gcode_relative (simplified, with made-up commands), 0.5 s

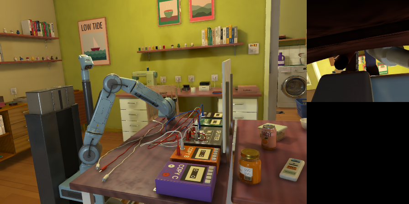R 436 373 16, -7 82 -57, -100 -9 0, 11. Base. Camera 853 -972 392, -37 91 -19, 93 36 -7

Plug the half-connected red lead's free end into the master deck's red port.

G91 G1 X3.6 Y0.4 Z23.2 A-1.9 B-1.4 C1.8 S0.1
